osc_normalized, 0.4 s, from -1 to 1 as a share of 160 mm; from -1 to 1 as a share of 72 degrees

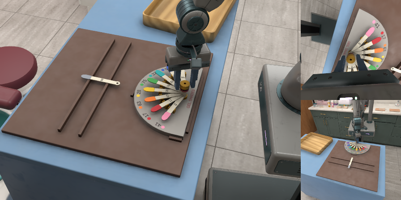R 401 14 960, -1 0 -100, 94 34 0, 34. Camera 401 770 1657, 9 -69 -71, -99 -14 2

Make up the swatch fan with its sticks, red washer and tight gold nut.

[0.000, 0.000, 0.000, 0.000, 0.000, -0.003, 1.00]
